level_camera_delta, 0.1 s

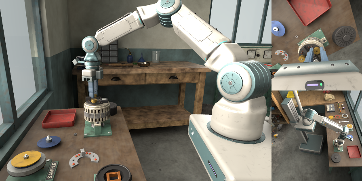R -191 258 849, -1 100 0, 27 0 96, 22. Base. Camera 412, 1 27 96, 100 -2 0

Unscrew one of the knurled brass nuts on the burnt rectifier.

R502501499500494499478 B500500500
